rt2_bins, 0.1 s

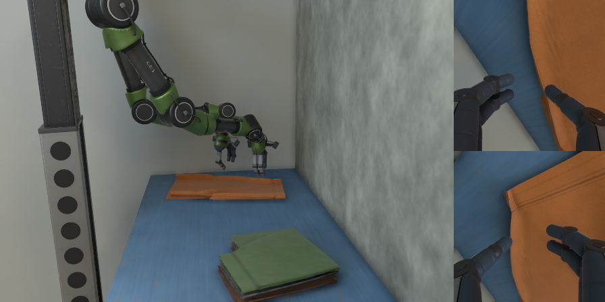R 634 94 890, 18 16 -97, -54 -81 -24, 45, tips 0 -32 146, 12 30 146, -12 30 146. L 518 243 889, 24 29 -93, -71 -60 -37, 40, tips 0 29 146, 12 -28 147, -12 -28 147. Base. Camera 82 -1563 1408, 23 94 -24, 97 -24 -3

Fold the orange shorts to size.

0 128 128 128 128 128 128 164 128 128 128 128 128 128 128 128 128 128 128 128 128 128 128 174 128 128 128 128 128 128 128 128 128 128 139 117
